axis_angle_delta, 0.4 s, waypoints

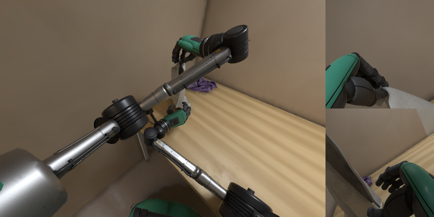R 544 3 124, 97 1 -26, 7 -96 25, 44, tips 15 17 125, 21 76 126, 4 76 125, -13 77 121, -27 79 109. L 612 10 323, 42 41 -81, -58 -56 -59, 0, tips 12 -39 125, 22 -50 125, 4 -51 127, -13 -47 122, -28 -49 109. Base. Head 9 38. Camera 139 13 500, 70 12 -70, 15 -99 -2

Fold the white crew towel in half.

right position: 0.7 -0.8 0.0; gripper: 3.8; thumb: 0.0 0.3 0.0; index: 0.0 -0.2 0.0; middle: 0.0 -0.3 0.0; ring: 0.0 -0.3 0.0; little: 0.0 -0.3 0.0
left position: 0.0 0.0 0.0; thumb: 0.6 -2.4 -1.0; index: -0.2 1.2 -0.5; middle: 0.1 1.0 -0.6; ring: 0.0 -0.1 0.0; little: 0.0 -0.1 0.0
base: 0.0 0.0 0.0
